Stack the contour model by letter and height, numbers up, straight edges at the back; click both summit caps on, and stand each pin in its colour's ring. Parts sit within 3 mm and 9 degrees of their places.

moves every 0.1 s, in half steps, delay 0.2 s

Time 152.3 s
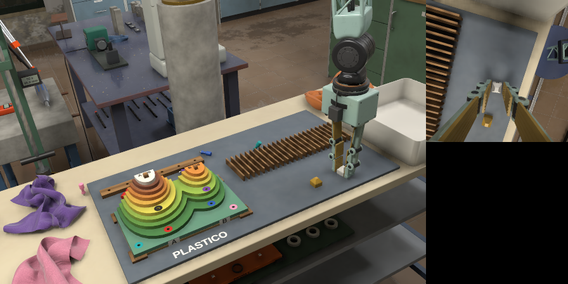C531 R578678498500600500557500418024e576476499

hold
R500498500
R494488500
R484478498
R458468498
R433466497
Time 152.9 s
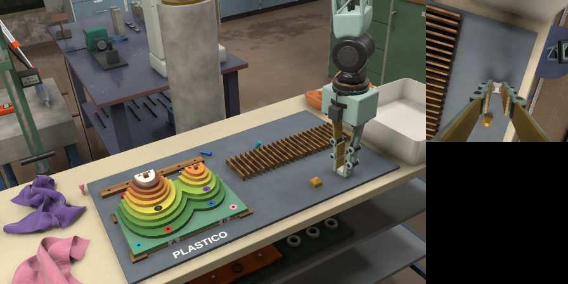C531 R578678498500600500557500418023e577475499

R411468493
R401474492
R390478492501500503500
R386478490
R385478490501502504500
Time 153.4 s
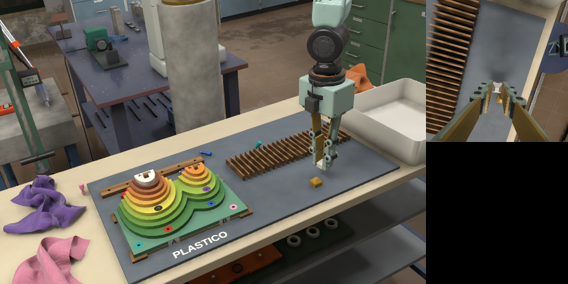C531 R560670497501600500556499417023e576469488

R385478490501504504500
R385478490501504504500
R385478490499504504500
R386478490499506504500
R385478490499506504500
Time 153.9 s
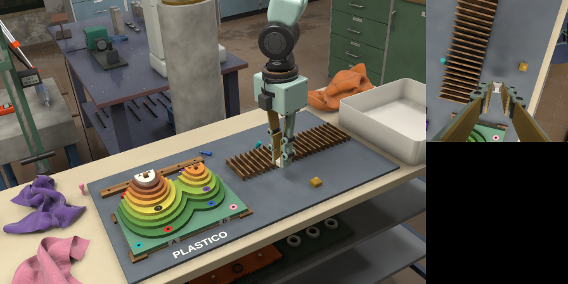C531 R531664495501600501555500416023e570470477

R386478490501506504500
R384478492501506504500
R386478492501506504500
R386480492501506504500
R395482491501508504500
